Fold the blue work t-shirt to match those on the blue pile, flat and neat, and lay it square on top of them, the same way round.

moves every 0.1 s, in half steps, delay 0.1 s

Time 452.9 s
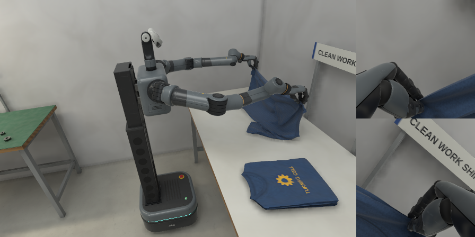C530 R661645522545589507588454512001t516535625i524552625m506553626r487548622e536616477 L642642669545589506412546488000t516465624i524450625m506448625r487452621e509619663

L500498500500500500500
hold
hold
hold
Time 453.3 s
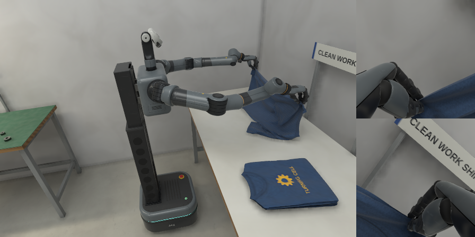C530 R661645522545589507588454512001t516535625i524552625m506553626r487548622e536616477 L642642669545589506412545488000t516465624i524450625m506448625r487452621e509618663

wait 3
R500500498 L498500502
R501500496 L499500504
R499500494 L499498506
R499498492 L499498506
R501498492 L497498508
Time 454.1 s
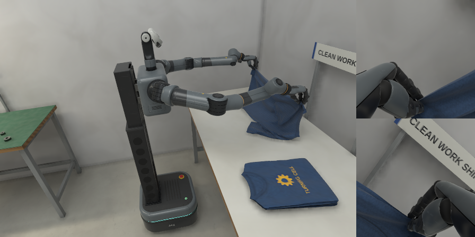C530 R661645521545589507588454512001t516535625i524552625m506553626r487548622e536616477 L642642669545589506412545488000t516465624i524450625m506448625r487452621e509618663

R501498492 L497498506
L497500504
L500500502
hold
